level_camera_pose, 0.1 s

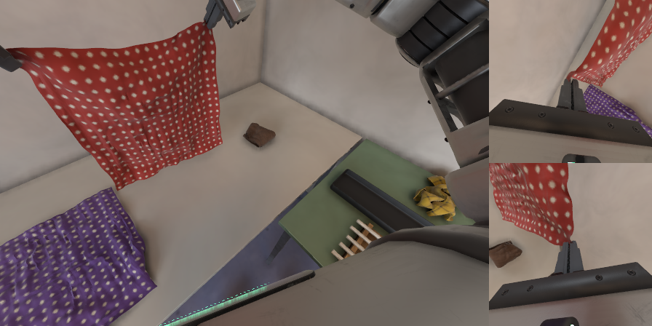R -80 101 510, -49 64 59, -54 -76 37, 2. L -359 100 277, -37 71 60, 66 65 -36, 2. Base. Head -17 52. Camera 1343, 0 78 62, 100 0 0
R480525378451564559446424537002 L410525319463571560566565464002 B500500500 E500500

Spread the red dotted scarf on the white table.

R483531379452567557444427539003 L412531320465573559567563461000
